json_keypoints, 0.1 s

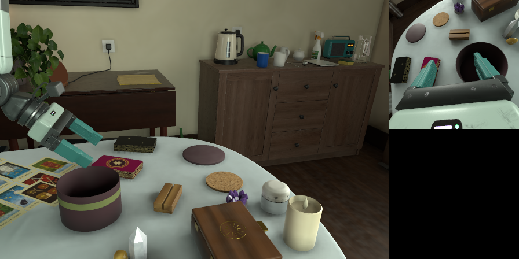R 347 159 132, 77 -13 -63, -24 -97 -9, 87. Camera 371 -524 446, 29 88 -37, 95 -30 3
{"arm": {"points": [255.4, 175.3, 207.3, 360.2, 211.4, 136.5, 334.4, 107.5, 127.0]}}

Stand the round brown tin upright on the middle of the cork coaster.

{"arm": {"points": [262.5, 176.2, 175.6, 365.0, 192.5, 106.5, 349.0, 127.2, 100.4]}}
